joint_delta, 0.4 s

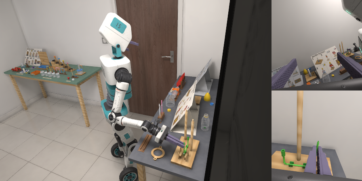R joints -26 5 63 109 -139 29 -15, 251 -718 110, 64 -71 -30, -74 -67 0, 4. L joints 14 49 56 130 -49 87 -16, 288 256 514, 44 -89 -10, -89 -43 -12, 128. Torso joints 387. Base. Camera -243 -1466 987, 25 85 -47, 94 -33 -9

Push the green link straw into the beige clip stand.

R506503515527478559520496 L501501500499501500500500 B500500500
